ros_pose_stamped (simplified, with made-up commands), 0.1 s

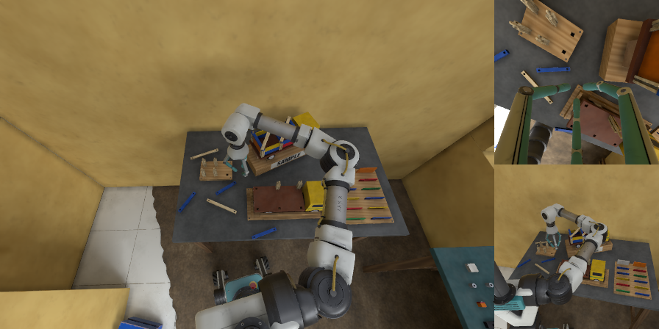R 558 -112 958, -1 -3 -100, -23 -97 3, 30, tips 0 -21 199, 18 11 199, -19 11 199. Base. Camera 106 -25 1811, 48 -13 -87, -26 -97 0
pose: {position: {x: 0.5578, y: -0.1115, z: 0.9578}, orientation: {x: 0.993, y: -0.118, z: -0.006, w: 0.014}}
gripper: {position: 0.0299}
thumb: {thumb_x: 0.0000, thumb_y: -0.0210, thumb_z: 0.1992}
index: {index_x: 0.0183, index_y: 0.0109, index_z: 0.1991}
middle: {middle_x: -0.0188, middle_y: 0.0110, middle_z: 0.1991}
base: {forward: 0.0000, left: 0.0000, turn_left: 0.000}

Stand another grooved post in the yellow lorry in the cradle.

pose: {position: {x: 0.5925, y: -0.0576, z: 0.9438}, orientation: {x: 0.993, y: -0.118, z: -0.001, w: 0.006}}
thumb: {thumb_x: 0.0000, thumb_y: -0.0211, thumb_z: 0.1992}
index: {index_x: 0.0183, index_y: 0.0106, index_z: 0.1991}
middle: {middle_x: -0.0183, middle_y: 0.0107, middle_z: 0.1991}
base: {forward: 0.0000, left: 0.0001, turn_left: 0.000}
